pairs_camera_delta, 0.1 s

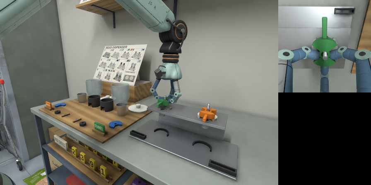R 108 36 547, -4 97 22, -43 -22 88, 22, tips 0 -19 132, 16 9 132, -17 9 132. Base. Camera 311, 0 -96 -26

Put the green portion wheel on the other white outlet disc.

position x=+0 y=+10 z=+3 rotation rx=+0.0 ry=+0.0 rz=-0.1 grip=-15 thumb thumb_x=+0 thumb_y=+5 thumb_z=-2 index index_x=-8 index_y=-4 index_z=-5 middle middle_x=+8 middle_y=-5 middle_z=-5 | base forward=+0 left=+0 turn_left=+0.0
